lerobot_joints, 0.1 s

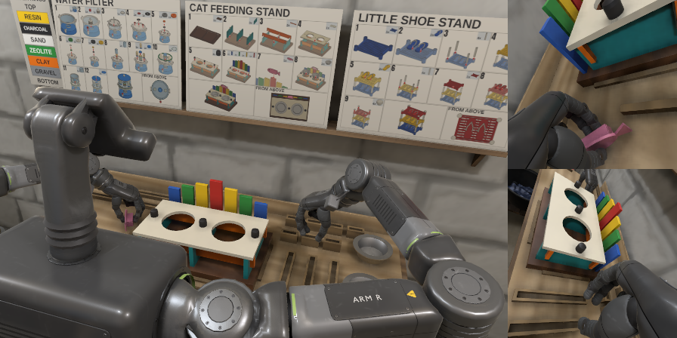R joints 119 75 -102 104 118 -66 -37, 457 -307 951, 0 0 -100, 46 89 0, 24, tips 15 28 125, 23 67 126, 6 66 126, -10 40 66, -21 39 59. L joints 90 59 -91 85 112 -52 -44, 549 278 806, 0 -1 -100, -50 87 -1, 20, tips 15 -28 125, 24 -63 126, 6 -63 126, -10 -40 66, -21 -39 59. Torso joints 201. Base. Camera -284 -342 1510, 86 22 -47, 26 -96 3
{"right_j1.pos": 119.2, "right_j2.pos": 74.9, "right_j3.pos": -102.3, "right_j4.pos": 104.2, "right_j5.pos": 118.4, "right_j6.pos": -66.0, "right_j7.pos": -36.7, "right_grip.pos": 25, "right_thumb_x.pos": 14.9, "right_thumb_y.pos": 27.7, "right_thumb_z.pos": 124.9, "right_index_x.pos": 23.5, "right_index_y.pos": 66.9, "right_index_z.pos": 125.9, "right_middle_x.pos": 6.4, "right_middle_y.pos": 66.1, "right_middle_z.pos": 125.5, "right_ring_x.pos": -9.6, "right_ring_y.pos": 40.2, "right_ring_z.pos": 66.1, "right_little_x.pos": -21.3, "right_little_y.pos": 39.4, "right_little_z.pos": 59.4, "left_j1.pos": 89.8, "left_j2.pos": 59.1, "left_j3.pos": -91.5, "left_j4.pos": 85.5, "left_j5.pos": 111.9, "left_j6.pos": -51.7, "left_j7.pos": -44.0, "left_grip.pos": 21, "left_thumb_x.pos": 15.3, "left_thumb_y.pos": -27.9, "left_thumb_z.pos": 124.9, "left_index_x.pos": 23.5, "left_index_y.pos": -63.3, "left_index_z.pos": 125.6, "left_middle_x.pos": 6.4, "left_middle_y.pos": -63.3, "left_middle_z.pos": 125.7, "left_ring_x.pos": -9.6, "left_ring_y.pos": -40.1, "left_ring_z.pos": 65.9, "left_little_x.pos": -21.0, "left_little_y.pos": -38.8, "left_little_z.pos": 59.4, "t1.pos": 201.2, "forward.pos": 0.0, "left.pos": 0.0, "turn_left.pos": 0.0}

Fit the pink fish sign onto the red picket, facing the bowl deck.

{"right_j1.pos": 119.2, "right_j2.pos": 75.0, "right_j3.pos": -102.2, "right_j4.pos": 104.2, "right_j5.pos": 118.4, "right_j6.pos": -66.0, "right_j7.pos": -36.7, "right_grip.pos": 25, "right_thumb_x.pos": 14.8, "right_thumb_y.pos": 27.7, "right_thumb_z.pos": 124.9, "right_index_x.pos": 23.3, "right_index_y.pos": 67.1, "right_index_z.pos": 125.9, "right_middle_x.pos": 6.4, "right_middle_y.pos": 66.9, "right_middle_z.pos": 125.5, "right_ring_x.pos": -9.7, "right_ring_y.pos": 40.2, "right_ring_z.pos": 65.7, "right_little_x.pos": -21.3, "right_little_y.pos": 39.6, "right_little_z.pos": 59.5, "left_j1.pos": 89.8, "left_j2.pos": 59.1, "left_j3.pos": -91.5, "left_j4.pos": 85.5, "left_j5.pos": 111.9, "left_j6.pos": -51.7, "left_j7.pos": -44.0, "left_grip.pos": 4, "left_thumb_x.pos": 16.3, "left_thumb_y.pos": -43.9, "left_thumb_z.pos": 119.9, "left_index_x.pos": 22.5, "left_index_y.pos": -57.3, "left_index_z.pos": 123.6, "left_middle_x.pos": 6.4, "left_middle_y.pos": -57.3, "left_middle_z.pos": 122.7, "left_ring_x.pos": -9.4, "left_ring_y.pos": -40.1, "left_ring_z.pos": 63.0, "left_little_x.pos": -20.0, "left_little_y.pos": -38.8, "left_little_z.pos": 56.4, "t1.pos": 201.1, "forward.pos": 0.0, "left.pos": 0.1, "turn_left.pos": 0.0}
